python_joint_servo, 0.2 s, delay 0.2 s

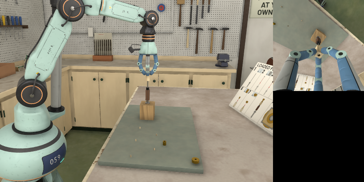R joints -44 17 80 -4 77 -63, 372 346 1172, -1 1 -100, -30 95 1, 17, tips 0 -15 145, 15 8 146, -15 8 145. Torso joints 286. Base. Camera 753 -739 1397, -36 89 -27, 93 38 0
arm.servo_j([-0.767, 0.304, 1.401, -0.076, 1.348, -1.100])
arm.gripper.move(0.017)
arm.move_thumb(0.000, -0.015, 0.145)
arm.move_index(0.015, 0.008, 0.146)
arm.move_middle(-0.015, 0.008, 0.145)
torso.move(0.286)
base.move(0.000, 0.000, 0.000)

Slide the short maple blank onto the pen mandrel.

arm.servo_j([-0.763, 0.316, 1.476, -0.077, 1.260, -1.097])
arm.gripper.move(0.002)
arm.move_thumb(0.000, -0.012, 0.144)
arm.move_index(0.006, 0.005, 0.142)
arm.move_middle(-0.005, 0.005, 0.141)
